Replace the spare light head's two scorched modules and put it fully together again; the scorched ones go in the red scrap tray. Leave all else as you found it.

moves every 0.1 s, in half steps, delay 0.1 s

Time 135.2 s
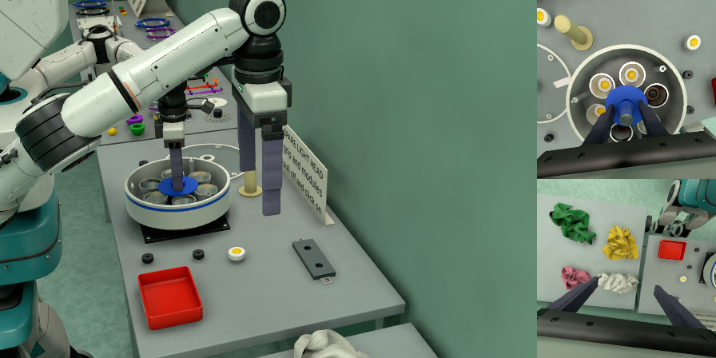C528 R492622463500600500473500596128e429589440 L440697607500600500512500401054e388625662

L501500498500500500470
hold
L500502500
Le497490500
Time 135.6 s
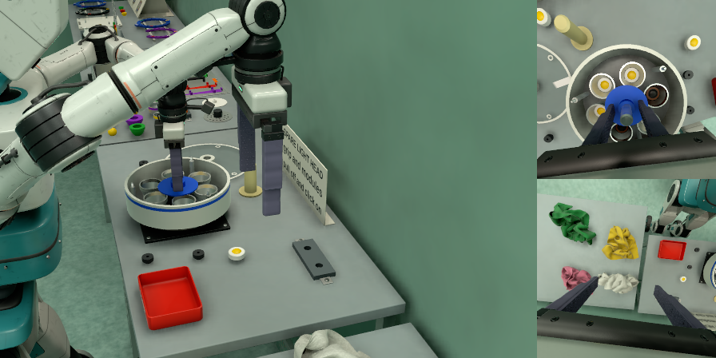C528 R492622463500600500473500596128e429589440 L440698607500600500512500401035e388625662

hold
hold
hold
hold
L500492500
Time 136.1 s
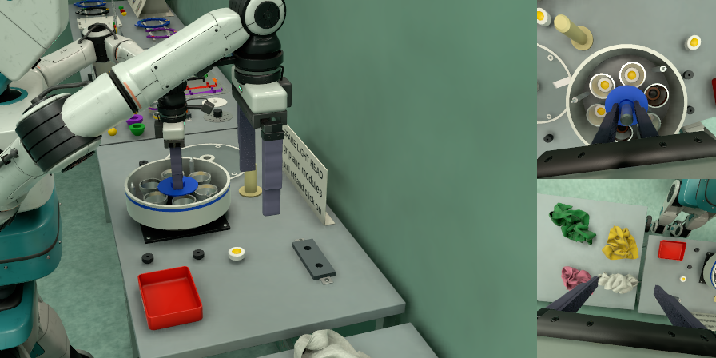C528 R492622463500600500473500596128e429589441 L440698607500600500512500401034e388624661

L500484500
L500472500
L500460500
L500450500
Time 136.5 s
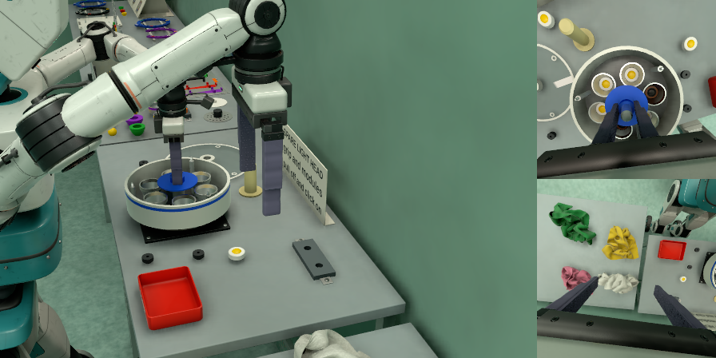C528 R492622463500600500473500596128e429589441 L440692607500600500512500401034e388622661

L500444500
L500442500
L506446499
L527456501
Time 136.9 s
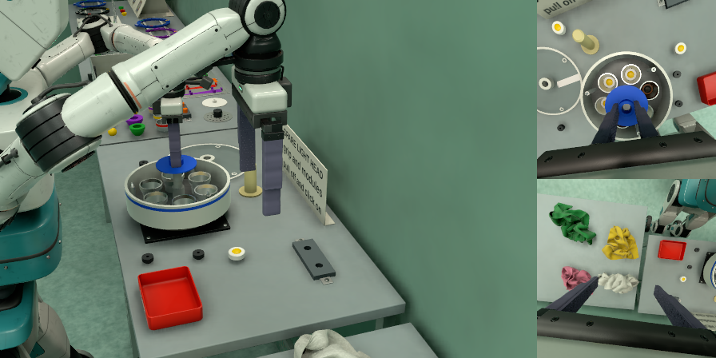C528 R492622463500600500473500596128e429589441 L440679607500600500512500401034e387617660

L553468502
L580482503
L597494504
L604508505
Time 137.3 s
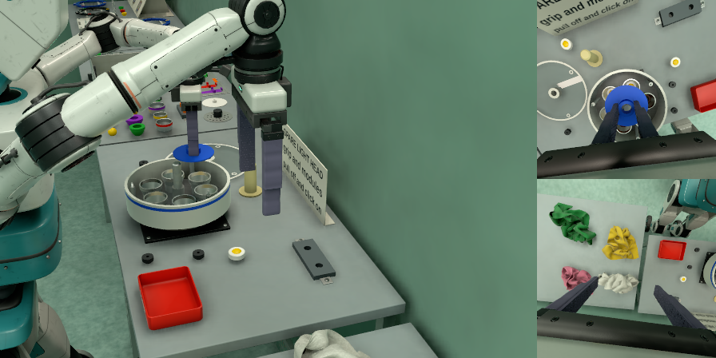C528 R492622463500600500473500596128e429589441 L456675607499600500512500401034e397615653

L606522506
L603536506
L596550506
L584566504
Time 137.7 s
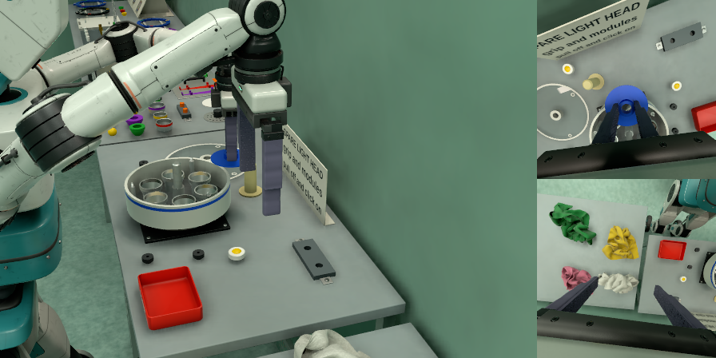C528 R492622463500600500473500596128e429589440 L478682608499600499512500401034e411620639

L573580505
L553594504
L533600504
L516596503
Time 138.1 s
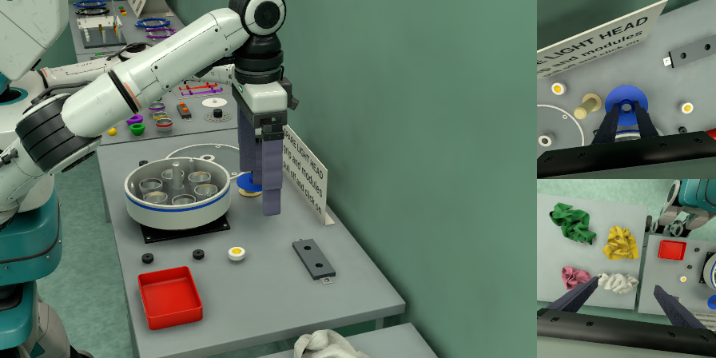C528 R492622463500600500473500596128e429589441 L490701609499600500512500401034e418631629

L507584501
L503564500
L500546500
L500530500
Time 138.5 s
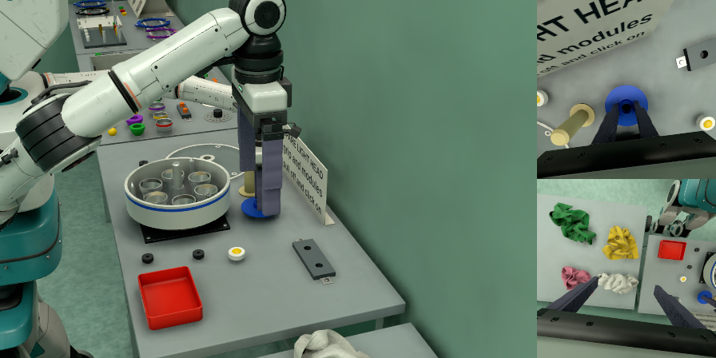C528 R492622463500600500473500596128e429589441 L491716609500600500512500401034e419638628

L500520500500500500520
L500510500
hold
hold
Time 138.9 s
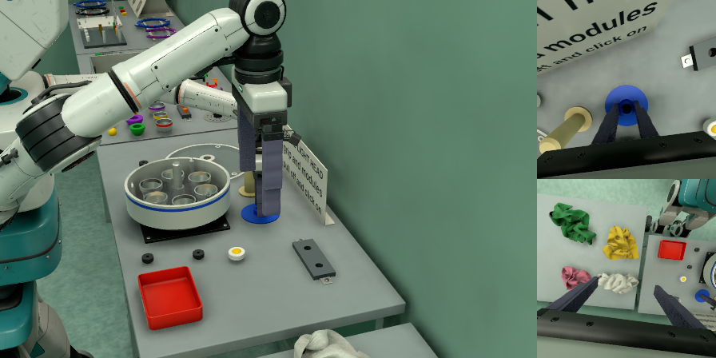C528 R492622463500600500473500596128e429589441 L491719609500600500512500401051e419640627

hold
hold
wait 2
L500490500
L500476500
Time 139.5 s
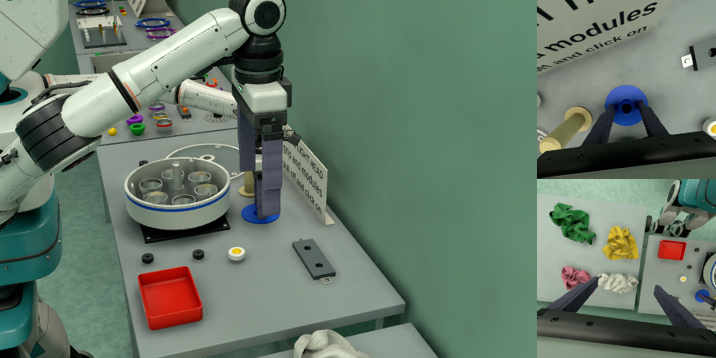C528 R492622463500600500473500596128e429589441 L491718609500600500512500401054e419639628

L500458500
L498440499
L494420498e497452507
L488406496500498500514
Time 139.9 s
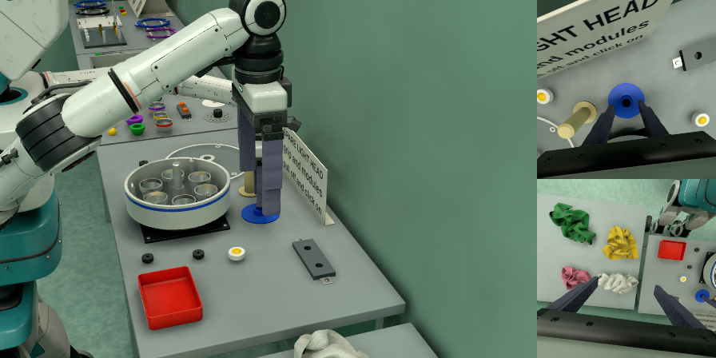C528 R492622463500600500473500596128e429589440 L490705609500600500512500401054e418632629

L469406488500496500500
L446418477500494500500
L424440470500492500500
L411462461499490502500
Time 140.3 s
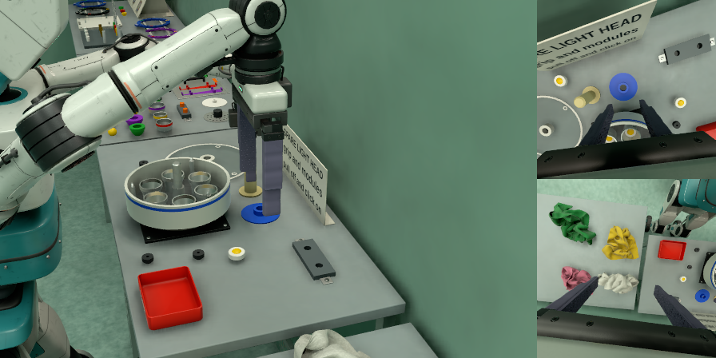C528 R492622463500600500473500596128e429589440 L479687604501600500516500401068e412621638

L403484458499490502500
L400500458500490503500
L402516459499490504500
L407524458497490503500e473496527
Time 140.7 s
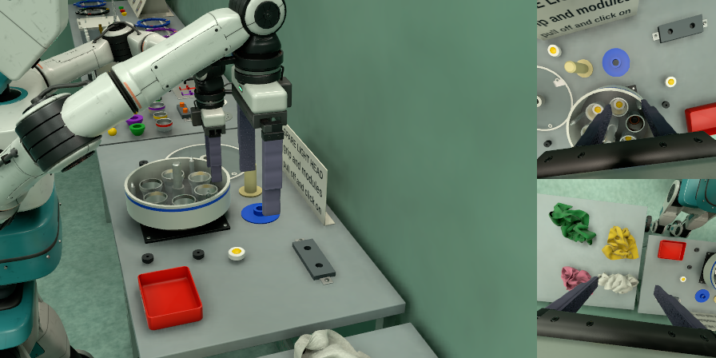C528 R492622463500600500473500596128e429589440 L458686595501600501523500403068e404619648

L422532465499490502500
L442534476499490502500
L469532485
L489526494500496503500
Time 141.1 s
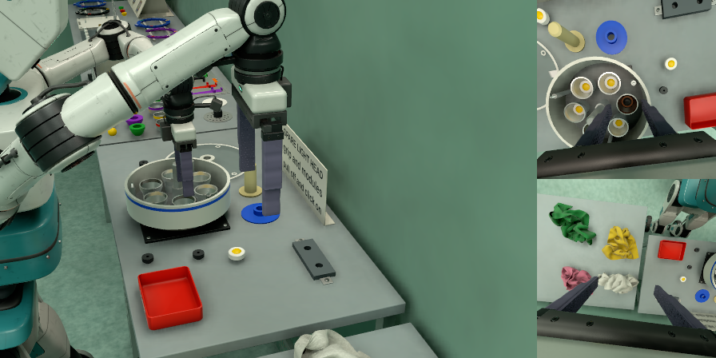C528 R492622463500600500473500596128e429589441 L445693590501600500530500404068e401620651

L498514499
L500504500
hold
hold
L500512500
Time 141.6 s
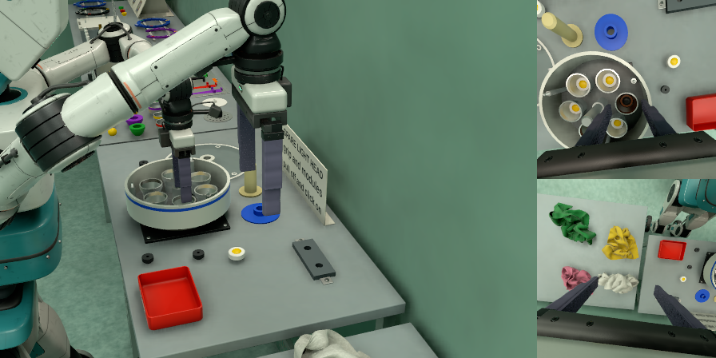C528 R492622463500600500473500596128e429589441 L445694590500600500531500405068e401620650

L500522500497500500500
L500530500
L500534500
L500528500
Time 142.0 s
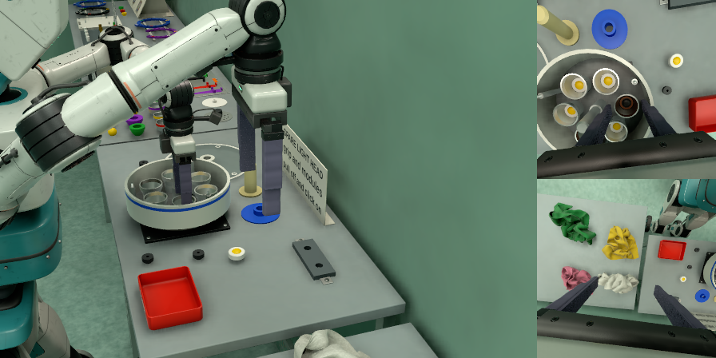C528 R492622463500600500473500596128e429589440 L445701590500600499531499405068e402624651

L500518500
L500508500
hold
hold
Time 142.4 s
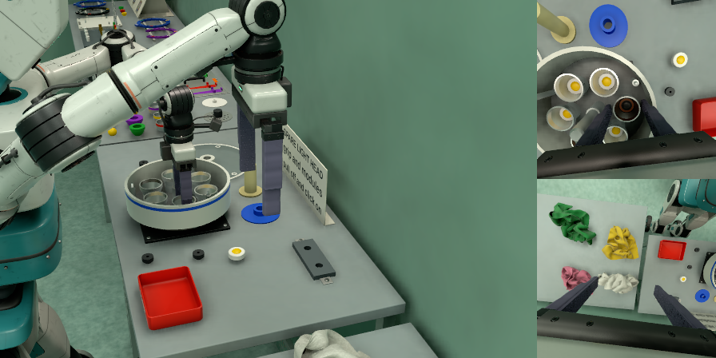C528 R492622463500600500473500596128e429589440 L445703590500600499531499405068e402625651

L500500500500500500486
hold
hold
hold
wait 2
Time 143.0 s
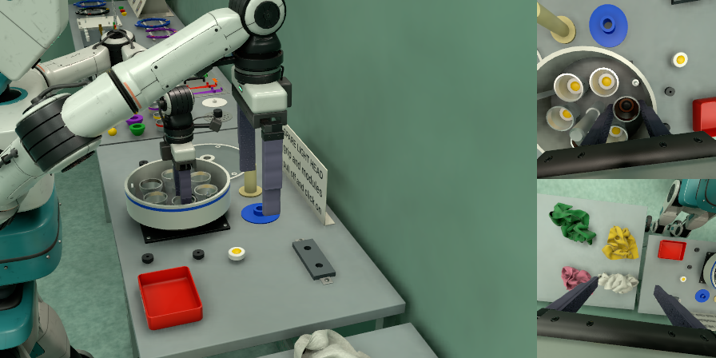C528 R492622463500600500473500596128e429589440 L445703590500600499531499405057e402625651

L500500500500500500496
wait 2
L500492500
L500478500
L500462500
L500448500
L500436500
